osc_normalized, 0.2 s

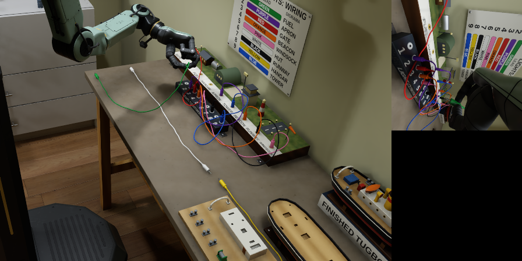R 546 47 165, -5 -88 -48, 99 -10 8, 0, tips 22 43 127, 25 67 130, 8 54 76, -13 52 67. Base. Camera -91 -1141 916, 41 69 -60, 89 -44 10

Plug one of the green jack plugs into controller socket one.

[0.150, 0.207, -0.035, -0.151, -0.013, 0.361, 1.00, 0.006, -0.001, -0.001, 0.000, 0.000, 0.000, 0.000, 0.000, 0.000, 0.000, 0.000, 0.000, 0.000, 0.000, 0.000]
